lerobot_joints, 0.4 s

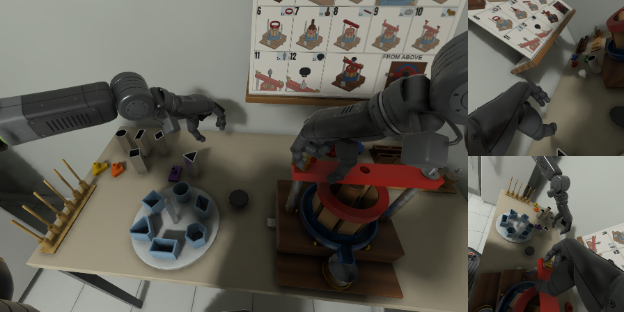R joints 72 25 -41 118 81 -96 9, 381 -27 275, 0 0 -100, 32 95 0, 26, tips 15 16 124, 16 71 125, 6 44 74, -10 40 66, -21 39 59. L joints 96 69 -97 112 77 -34 15, 519 232 182, 21 -15 -97, -79 55 -26, 44, tips 15 -17 125, 23 -77 126, 6 -76 125, -10 -41 66, -21 -39 60. Torso joints 251. Base. Head 18 43. Camera 108 26 579, 64 22 -74, 30 -95 -2
{"right_j1.pos": 71.7, "right_j2.pos": 25.1, "right_j3.pos": -41.4, "right_j4.pos": 118.4, "right_j5.pos": 80.7, "right_j6.pos": -96.4, "right_j7.pos": 8.7, "right_grip.pos": 27, "right_thumb_x.pos": 14.9, "right_thumb_y.pos": 16.4, "right_thumb_z.pos": 124.4, "right_index_x.pos": 15.7, "right_index_y.pos": 71.5, "right_index_z.pos": 124.7, "right_middle_x.pos": 6.4, "right_middle_y.pos": 43.8, "right_middle_z.pos": 74.3, "right_ring_x.pos": -9.9, "right_ring_y.pos": 40.1, "right_ring_z.pos": 66.1, "right_little_x.pos": -21.2, "right_little_y.pos": 39.4, "right_little_z.pos": 59.1, "left_j1.pos": 96.1, "left_j2.pos": 68.7, "left_j3.pos": -96.6, "left_j4.pos": 111.9, "left_j5.pos": 76.6, "left_j6.pos": -34.0, "left_j7.pos": 15.4, "left_grip.pos": 46, "left_thumb_x.pos": 14.8, "left_thumb_y.pos": -17.0, "left_thumb_z.pos": 124.6, "left_index_x.pos": 23.4, "left_index_y.pos": -76.6, "left_index_z.pos": 125.7, "left_middle_x.pos": 5.9, "left_middle_y.pos": -76.1, "left_middle_z.pos": 125.2, "left_ring_x.pos": -9.9, "left_ring_y.pos": -40.6, "left_ring_z.pos": 66.0, "left_little_x.pos": -21.1, "left_little_y.pos": -38.8, "left_little_z.pos": 60.0, "t1.pos": 250.9, "forward.pos": 0.0, "left.pos": 0.0, "turn_left.pos": 0.0, "pan.pos": 17.7, "tilt.pos": 43.4}

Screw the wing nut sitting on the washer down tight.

{"right_j1.pos": 72.3, "right_j2.pos": 24.0, "right_j3.pos": -42.2, "right_j4.pos": 112.8, "right_j5.pos": 79.7, "right_j6.pos": -95.3, "right_j7.pos": 4.4, "right_grip.pos": 30, "right_thumb_x.pos": 15.0, "right_thumb_y.pos": 16.9, "right_thumb_z.pos": 124.4, "right_index_x.pos": 15.4, "right_index_y.pos": 79.0, "right_index_z.pos": 125.3, "right_middle_x.pos": 6.4, "right_middle_y.pos": 43.9, "right_middle_z.pos": 74.3, "right_ring_x.pos": -10.0, "right_ring_y.pos": 40.0, "right_ring_z.pos": 65.9, "right_little_x.pos": -21.5, "right_little_y.pos": 39.4, "right_little_z.pos": 58.5, "left_j1.pos": 96.1, "left_j2.pos": 68.6, "left_j3.pos": -96.6, "left_j4.pos": 111.9, "left_j5.pos": 76.6, "left_j6.pos": -34.0, "left_j7.pos": 15.5, "left_grip.pos": 46, "left_thumb_x.pos": 14.7, "left_thumb_y.pos": -17.1, "left_thumb_z.pos": 124.6, "left_index_x.pos": 23.4, "left_index_y.pos": -76.7, "left_index_z.pos": 125.7, "left_middle_x.pos": 5.9, "left_middle_y.pos": -76.0, "left_middle_z.pos": 125.2, "left_ring_x.pos": -9.9, "left_ring_y.pos": -40.7, "left_ring_z.pos": 66.0, "left_little_x.pos": -20.8, "left_little_y.pos": -38.7, "left_little_z.pos": 60.0, "t1.pos": 250.8, "forward.pos": -0.1, "left.pos": 0.0, "turn_left.pos": 0.0, "pan.pos": 17.6, "tilt.pos": 43.5}
